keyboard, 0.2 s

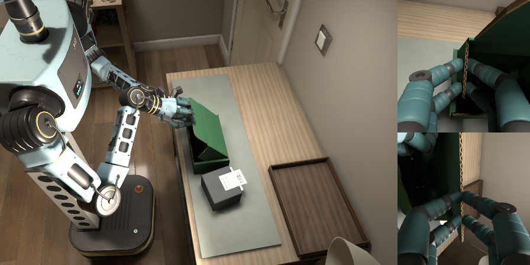R -13 831 653, 80 59 13, 58 -81 10, 0, tips 19 -9 130, 19 4 130, -19 4 130, -19 -9 130. L 5 947 765, 87 49 5, 13 -13 -98, 0, tips 19 7 131, 19 -7 130, -19 -8 130, -19 6 131. Base. Camera 1086, 1 82 58, 100 -2 0

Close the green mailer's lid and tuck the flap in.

R> a2 L> a2 r1 thumb 0 10 4 index 0 -12 5 middle 0 -12 5 ring 0 11 5
